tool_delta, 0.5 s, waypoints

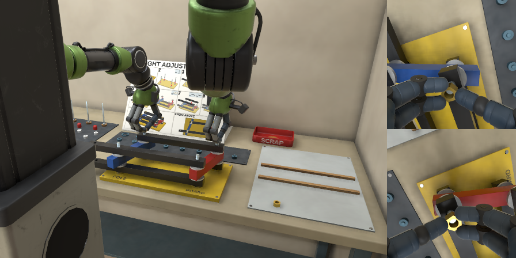R 79 392 876, -7 99 -11, -53 -13 -84, 8, tips 0 -12 129, 12 12 131, -12 12 131. L -149 393 946, -7 99 -10, 63 12 77, 8, tips 0 12 129, 12 -12 130, -12 -13 131. Base. Camera 496, 1 38 93, 100 -2 0

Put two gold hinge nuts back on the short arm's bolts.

R500499504501500500492t500503498i500495498m500495498 L500501506500500500492t500497499i500505497m500505498 B500500500
